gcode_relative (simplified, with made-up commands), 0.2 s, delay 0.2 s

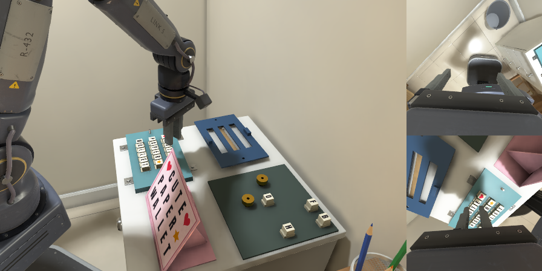R 402 -324 798, 1 10 -100, -99 12 0, 23. L 369 168 958, 0 0 -100, 0 -100 0, 110. Base. Camera -94 -667 1226, 72 37 -58, 46 -89 -1

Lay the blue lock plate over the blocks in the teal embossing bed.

T1 G91 G1 X35.5 Y-18.3 Z-3.2 A-1.4 B-0.8 C19.0 S41.9
